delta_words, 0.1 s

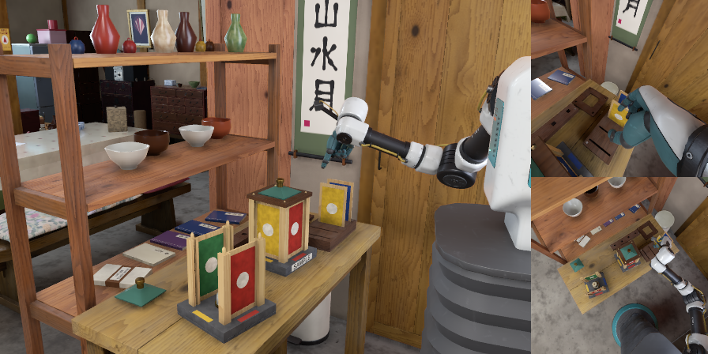R 195 363 1450, -37 92 13, 31 -1 95, 25, tips 15 19 124, 15 75 125, 6 43 74, -10 40 66, -22 40 59. Base. Camera 640, 0 27 96, 100 -1 0

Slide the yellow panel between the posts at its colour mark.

R right 10 down 13 away 21 cw 5 tipright 1 open 1t500500500i499500501m500500499r500500500l500500499
